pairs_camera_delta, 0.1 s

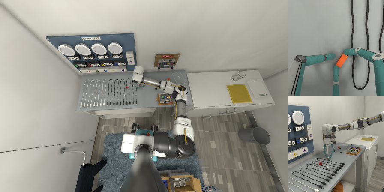R -44 -105 1133, 0 34 94, -84 -51 19, 29, tips 0 -8 199, 24 14 200, -23 13 200. Base. Camera 1042, 0 -34 -94

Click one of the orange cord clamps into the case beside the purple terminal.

position x=+0 y=+0 z=+0 grip=-3 thumb thumb_x=+0 thumb_y=+4 thumb_z=+0 index index_x=-1 index_y=+0 index_z=+0 middle middle_x=+1 middle_y=+0 middle_z=+0 | base forward=+0 left=+0 turn_left=+0.0
